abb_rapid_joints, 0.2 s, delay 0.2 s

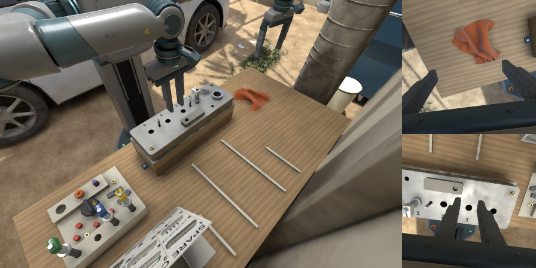R joints 105 30 -93 110 104 -90 80, 539 -97 1052, -1 0 -100, 0 -100 0, 32. L joints 101 68 -89 105 97 -99 27, 544 447 1040, 0 0 -100, -18 -98 0, 128. Torso joints 692. Base. Camera 918 -356 1482, -43 43 -79, 70 72 1
T_ROB_R: MoveAbsJ [104.7,29.9,-92.6,110.0,103.8,-89.9,80.0], vmax, fine, tool0;
T_ROB_R: g_MoveTo 32.4;
T_ROB_L: MoveAbsJ [100.8,68.0,-89.4,105.4,96.6,-99.0,27.4], vmax, fine, tool0;
T_ROB_L: g_MoveTo 127.6;
Set_torso [692.1];
Set_base [0.0,0.0,0.0];

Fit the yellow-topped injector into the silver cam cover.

T_ROB_R: MoveAbsJ [103.2,43.5,-94.4,106.0,100.5,-92.1,62.5], vmax, fine, tool0;
T_ROB_L: MoveAbsJ [100.7,68.0,-89.4,105.3,96.5,-98.9,27.3], vmax, fine, tool0;
Set_base [-0.1,0.1,0.0];
